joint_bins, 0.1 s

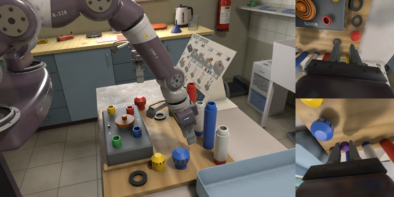R joints -6 49 20 80 -7 15 13, 569 -141 84, 27 0 -96, 0 100 0, 29. L joints -5 29 18 95 0 38 -1, 473 149 192, 0 0 -100, 11 99 0, 30. Torso joints 806. Base. Camera 333 -693 538, 17 87 -46, 97 -23 -7

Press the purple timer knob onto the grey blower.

121 114 134 140 117 128 153 49 128 128 128 128 128 128 128 82 128 128 128 128
